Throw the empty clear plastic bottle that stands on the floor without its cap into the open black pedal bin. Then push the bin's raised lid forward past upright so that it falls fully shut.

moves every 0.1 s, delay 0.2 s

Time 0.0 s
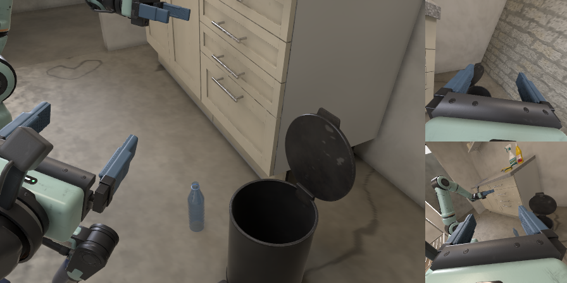C538 R466563339522507597593528477094e386535306 L482581476589507456459473413094e407523456

hold
R500503500 L500503500
R501511500e501509499 L501510500e501509500
R501520500e502517499 L501519500e503518500
R501525500e501523499 L501525499e503525499
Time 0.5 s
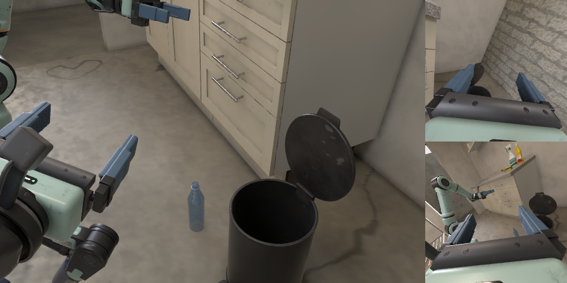C538 R466563339522507597593528477094e386535306 L482581476589507456459473413094e407523456

R500523500e500522499 L500524500e502525498
R499518500e499517499 L499518500e501519499
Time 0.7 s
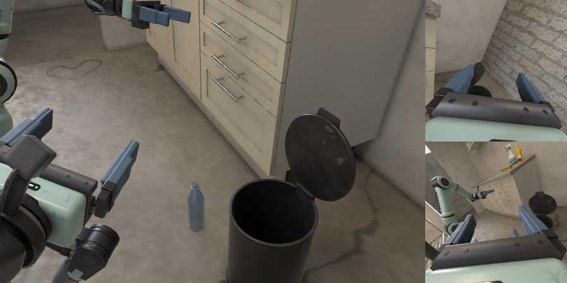C538 R466566339522507597593528477094e387537306 L482584476589507456459473413094e408525456

L499511501
R499504500 L499504500
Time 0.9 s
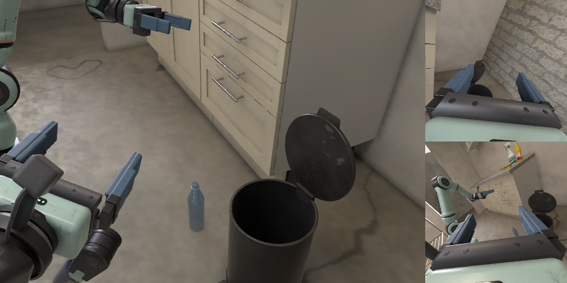C538 R466570338522507597593528477094e387541306 L482588476589507456459473413094e409530456

hold
hold
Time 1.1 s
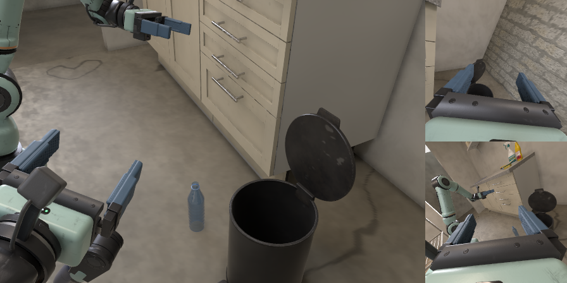C538 R466573339522507597593528477094e387543306 L482591476589507456459473413094e409532456

hold
L500515502501498502500
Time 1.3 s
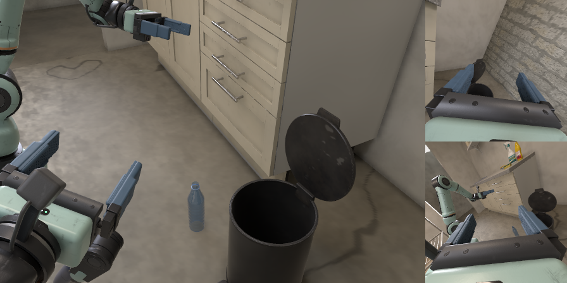C538 R466573339522507597593528477094e387543306 L482591476589507456459473413094e409532456

L500531503502497504500
L500550505503495506500
L500561506504494508500
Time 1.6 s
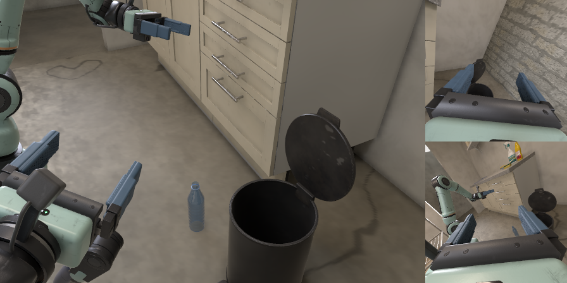C538 R466573339522507597593528477094e387543306 L482592476589507456459473413094e409532456

L499567506505492509500
L499570506506492509500
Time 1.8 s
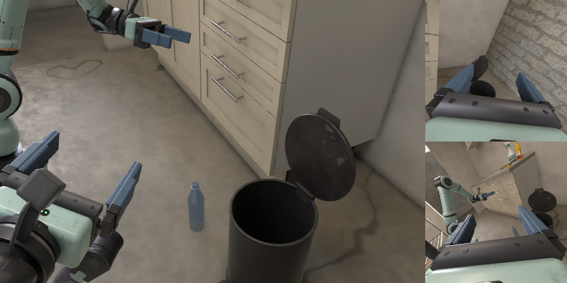C538 R466573339522507597593528477094e387543306 L482599477590511458462473411094e412534458

L499571506506492509500
L499572506505492509500
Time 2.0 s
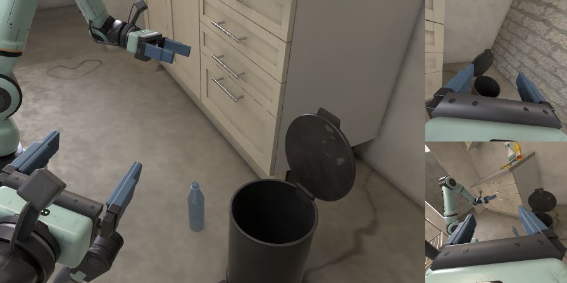C538 R466573339522507597593528477094e387543306 L482610478591516462467474409094e417538461

L499572507505492510500
L499571507505492510500
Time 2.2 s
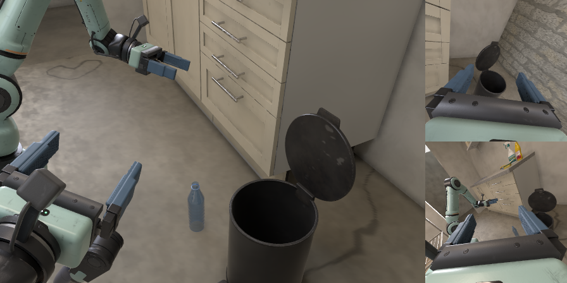C538 R466573339522507597593528477094e387543306 L482622479592522467473476407094e423543464

L499571507505492510500
L498571506505492509500e533548512
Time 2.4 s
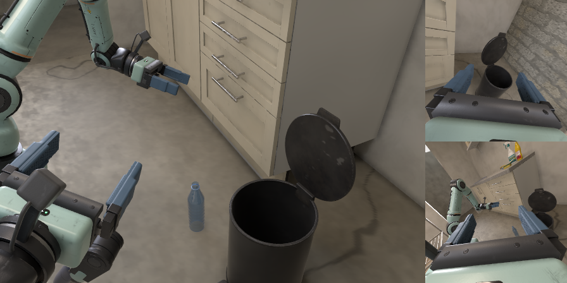C538 R466573339522507597593528477094e387543306 L482634480592527472478477405094e429549467

L498571506505492509500
L498571506506492509500
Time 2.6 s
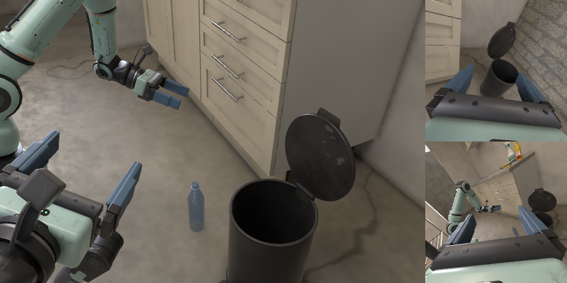C538 R466573339522507597593528477094e387543306 L482645481591533477484479404094e434556469

L498571507506492510500
L498571507505492510500
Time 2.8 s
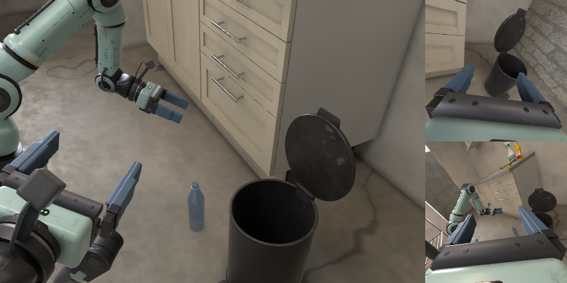C538 R466573339522507597593528477094e387543306 L482660483590540484490482402094e442568471

L498571507505492510500
L497571507505492509500
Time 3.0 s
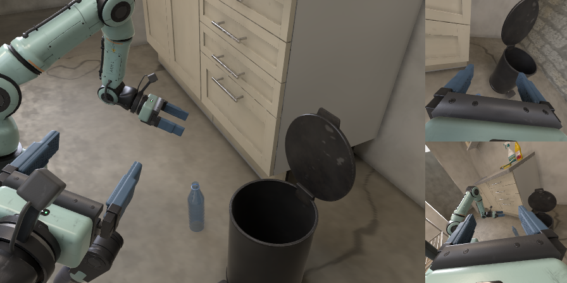C538 R466573339522507597593528477094e387543306 L481669484589544488494484401094e444573472

L497570506505492509500
L497570507505492509500e513553495
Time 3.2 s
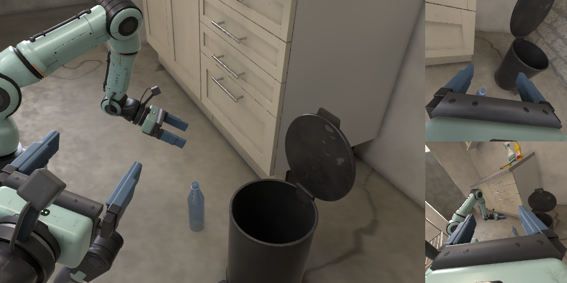C538 R466573339522507597593528477094e387543306 L481681485587549493500487401094e447581473

L497569506505492510500e511554491
L497567506505492509500
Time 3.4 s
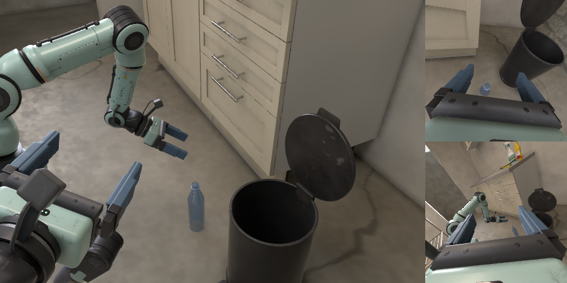C538 R466573339522507597593528477094e387543306 L481693486585553499505490401094e450591473

L498560505505493508500
L498551505504494507500
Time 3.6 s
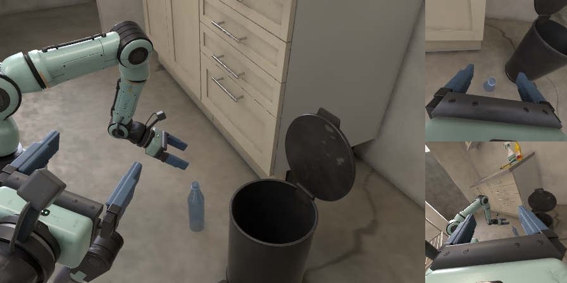C538 R466573339522507597593528477094e387543306 L480705487582558504509493401094e452600472

L498533503
hold
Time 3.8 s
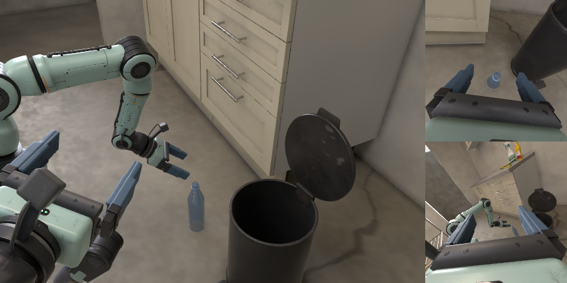C538 R466573339522507597593528477094e387543306 L480715488579561509514497401094e452608470

hold
hold
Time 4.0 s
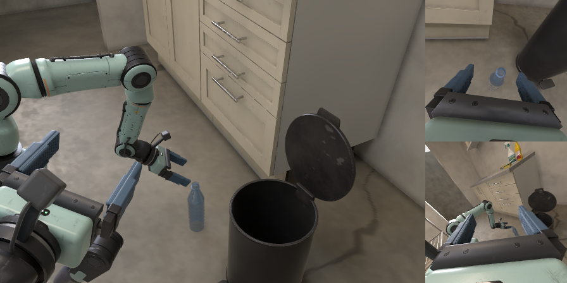C538 R466573339522507597593528477094e387543306 L480723489576563512517499401094e452614469

L500500500
hold
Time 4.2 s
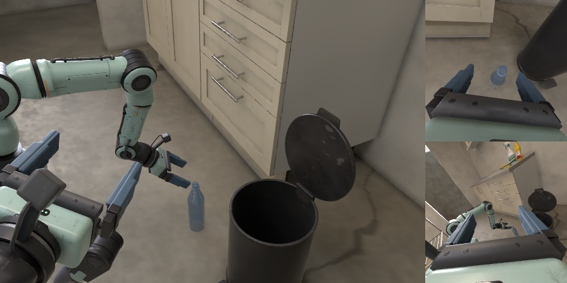C538 R466573339522507597593528477094e387543306 L480724489576564513517500401094e452614469

L499506496
L498518489
L500533485500500501500
L506546486
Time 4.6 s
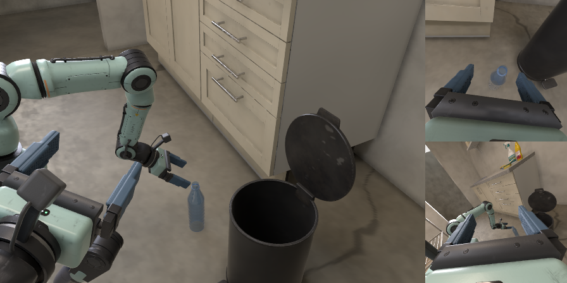C538 R466573339522507597593528477094e387543306 L480724489576564513517500401094e452615469

L512553492
L518555498
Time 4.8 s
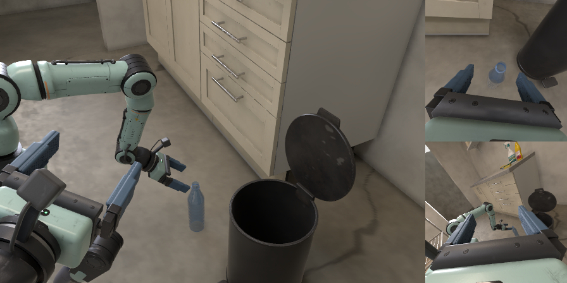C538 R466573339522507597593528477094e387543306 L479729486576564513517500401094e452619468

L519551502e481546499
L520543504e477539506
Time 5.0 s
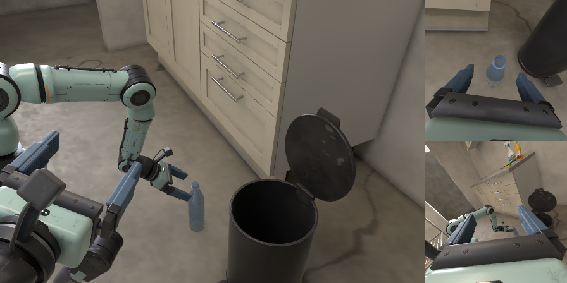C538 R466573339522507597593528477094e387543306 L481737485575564513517500401094e451627467

L518535504501499500480e477532508
L517528504e480528505
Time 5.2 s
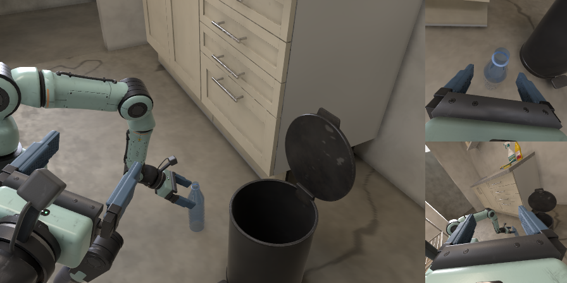C538 R466573339522507597593528477094e387543306 L484746485575564513517500401094e448635466

L513521503e485521502
L508512502e491512500
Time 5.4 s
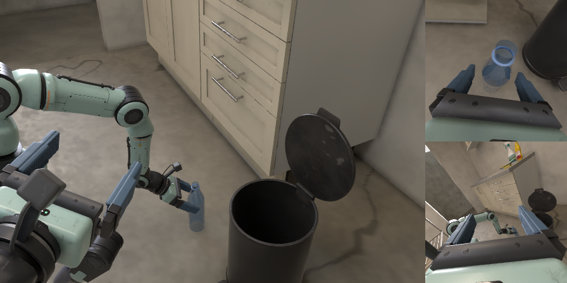C538 R466573339522507597593528477094e387543306 L488753485576564513517500401074e444641468

hold
hold
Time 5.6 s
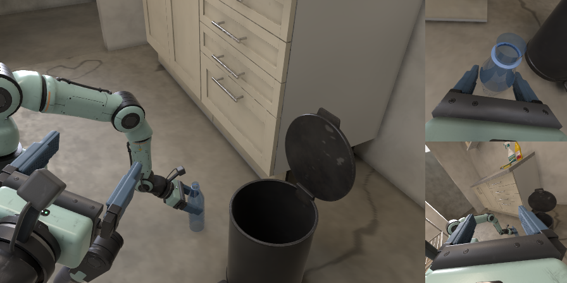C538 R466573339522507597593528477094e387543306 L490757486575564514518501402074e441645468

hold
hold
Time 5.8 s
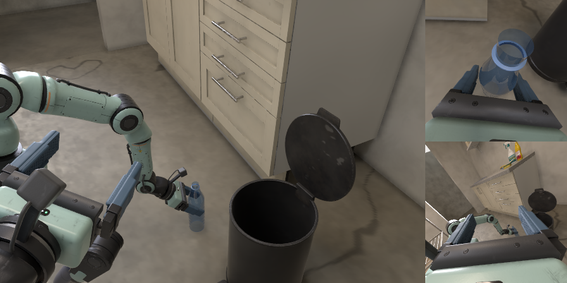C538 R466573339522507597593528477094e387543306 L491758486575564514518501402074e440646468

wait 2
L500500500500500500497
hold
L500500500500500500497
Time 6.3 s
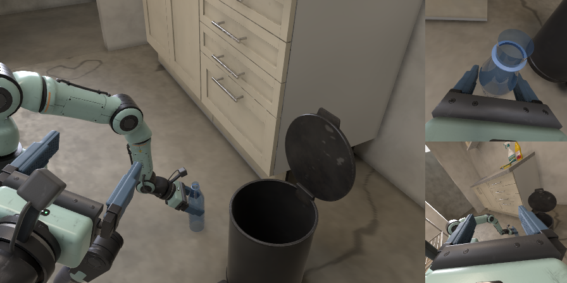C538 R466573339522507597593528477094e387543306 L491758486575564514518501402074e440646468

hold
L500500500500500500497
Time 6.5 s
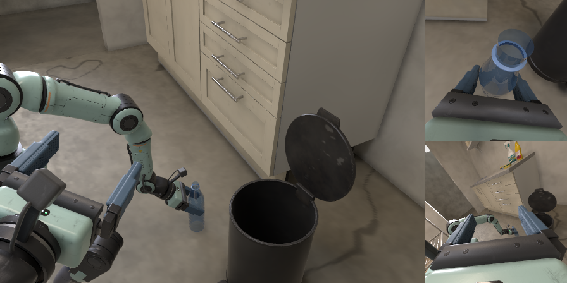C538 R466573339522507597593528477094e387543306 L491758486575564514518501402071e440646468

hold
L500500500500500500497
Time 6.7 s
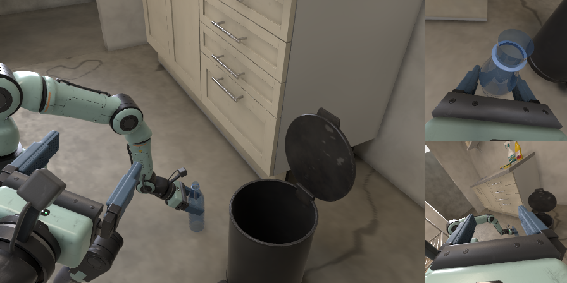C538 R466573339522507597593528477094e387543306 L491758486575564514518501402068e440646468

hold
L502492498499501500500
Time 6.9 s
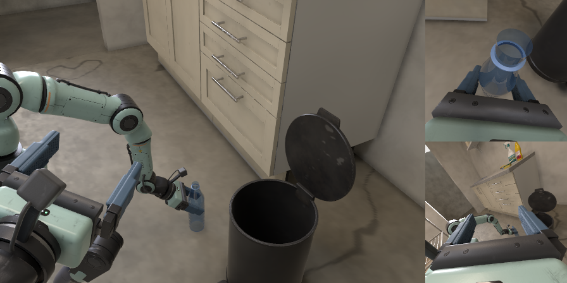C538 R466573339522507597593528477094e387543306 L491758486575564514518501402066e440646468

L505479495499503499500
L509462492499505499497
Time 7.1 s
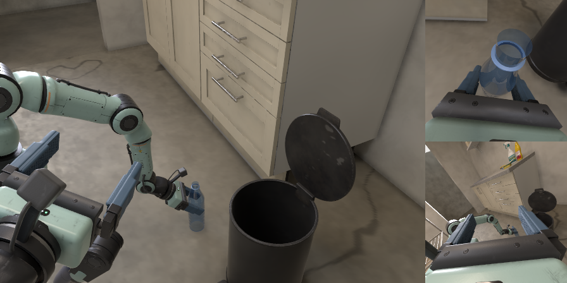C538 R466573339522507597593528477094e387543306 L491758486575564514518501402064e440646468

L512448489499507499500
L514439487500507499500
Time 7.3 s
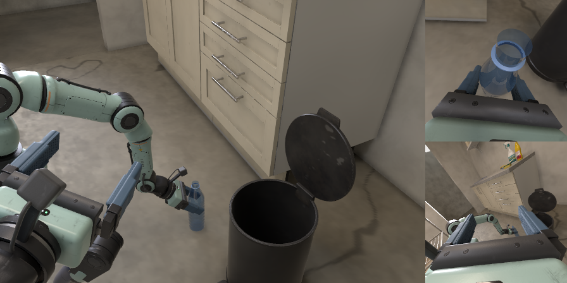C538 R466573339522507597593528477094e387543306 L491756485576564513517500401064e441644469

L514434486500507498500
L515433486500508498500
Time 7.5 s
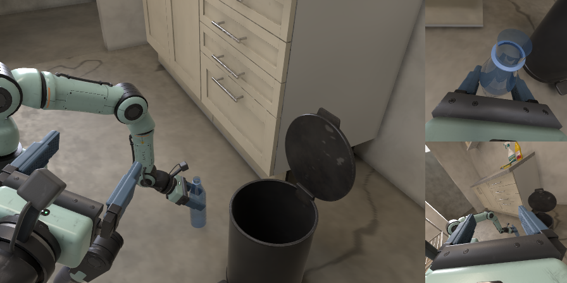C538 R466573339522507597593528477094e387543306 L493748484576564510513499401063e445636470

L515432486500508498500
L515432486500508498500
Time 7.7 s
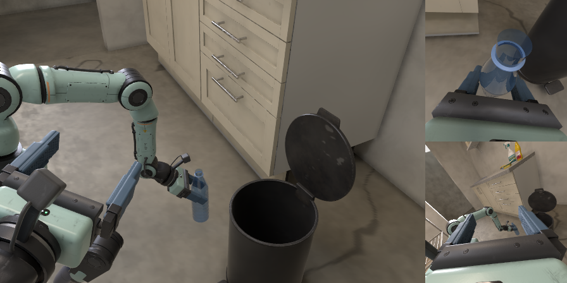C538 R466573339522507597593528477094e387543306 L495737481577563507509500400063e449626471

L514432486499508498500
L515432485499508498500
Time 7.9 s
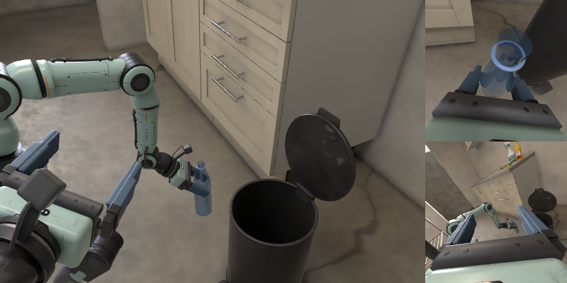C538 R466573339522507597593528477094e387543306 L498723478578562503504500400063e452609471

L514432486500508499500
L515432485500508499500
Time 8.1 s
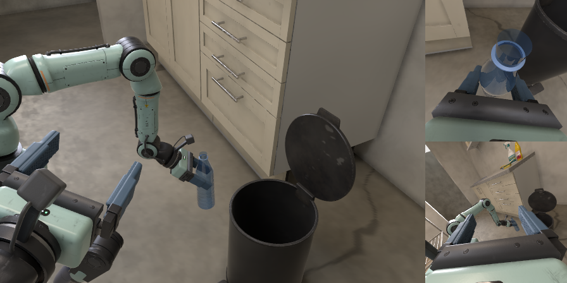C538 R466573339522507597593528477094e387543306 L500715476579561500500499400063e452604471

L515432485500508499500
L516433484500508498500
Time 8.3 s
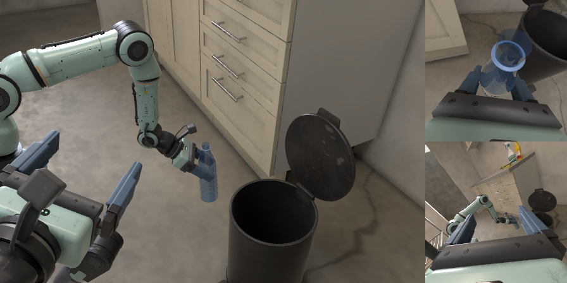C538 R466573339522507597593528477094e387543306 L502703474579561496496499400063e452593470

L518434482500507498500
L522437478500508498500
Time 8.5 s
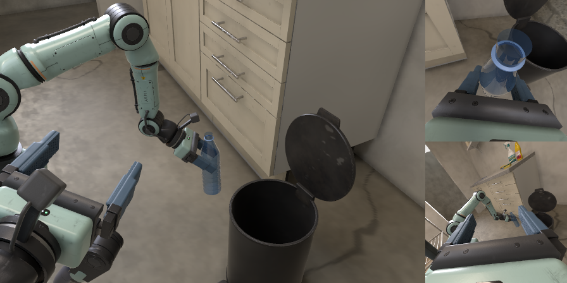C538 R466573339522507597593528477094e387543306 L505692471579560493491499400063e450582469

L527441474499508498500
L533448468499508498500
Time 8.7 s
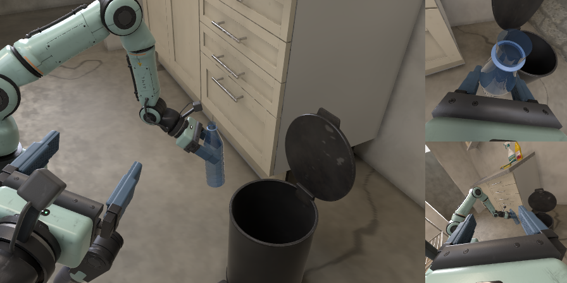C538 R466573339522507597593528477094e387543306 L507681469580560489487499401063e447573467

L539457462500507499500
L544468457500507499500
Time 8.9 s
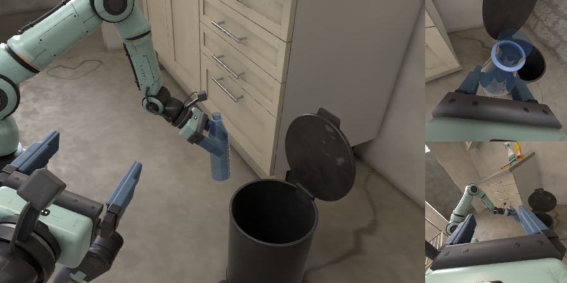C538 R466573339522507597593528477094e387543306 L511670464580559485482499402063e444565464

L547481453500508498500
L548495452500508498500
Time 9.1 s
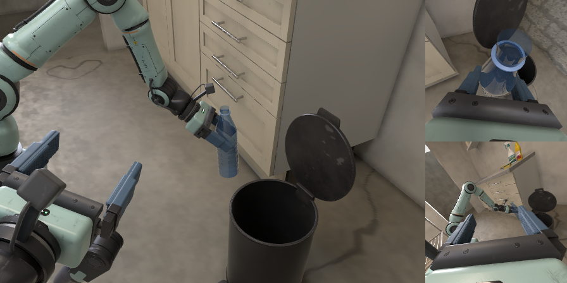C538 R466573339522507597593528477094e387543306 L517663458579558482478499402063e442560461

L549507451500508498500
L546520455500506499500
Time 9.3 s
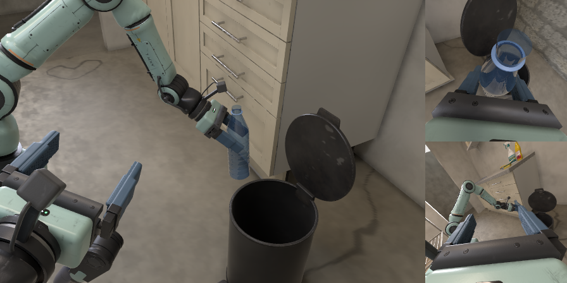C538 R466573339522507597593528477094e387543306 L525658451579557478474499403063e443559458

L540534460500505499500
L531549469500503499500
